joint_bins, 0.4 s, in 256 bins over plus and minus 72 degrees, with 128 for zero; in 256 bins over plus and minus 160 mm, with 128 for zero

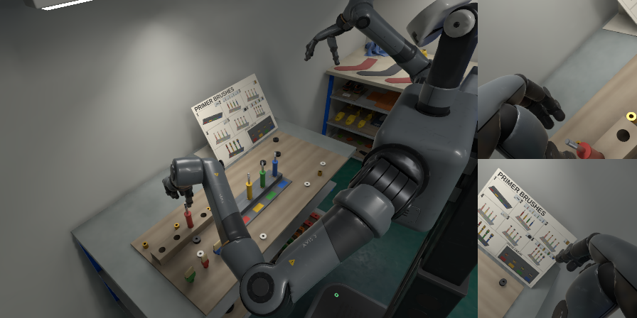R joints 6 76 31 128 79 -97 31, 465 -393 427, 0 0 -100, 100 0 0, 96, tips 17 -13 122, 29 106 123, 6 107 125, -18 107 121. L joints 22 60 -23 110 52 -65 22, 605 287 181, 0 -1 -100, -96 27 0, 40, tips 17 -19 124, 26 -75 124, 6 -75 125, -13 -40 66. Torso joints 750. Camera 38 711 875, 48 -61 -63, -81 -58 -6

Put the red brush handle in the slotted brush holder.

128 128 128 128 128 128 128 255 128 128 128 128 128 128 128 128 128 128 128 128 122 122 122 122 119 138 127 89 128 124 128 128 131 128 128 131 128 128 128 128 128
